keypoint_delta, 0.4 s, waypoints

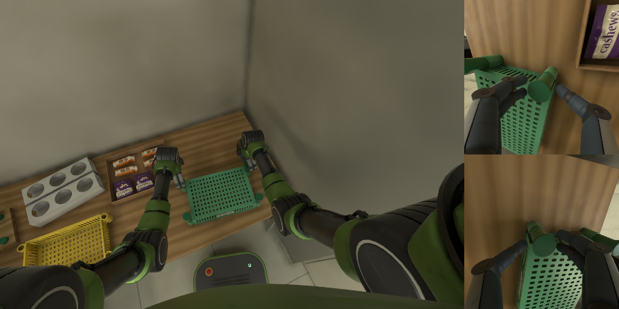R 77 922 481, 14 97 -22, 51 -26 -82, 45, tips 0 -31 145, 12 31 147, -12 31 147. L -241 921 393, 10 95 -29, -30 31 90, 45, tips 0 32 146, 12 -31 147, -12 -31 147. Base. Camera 1021, 0 86 50, 100 0 0

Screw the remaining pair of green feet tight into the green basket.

R496500482481500509537506555t500499501i500501499m500500500 L491499483486502517547509544t500500500i500500500m500499500 B500500500
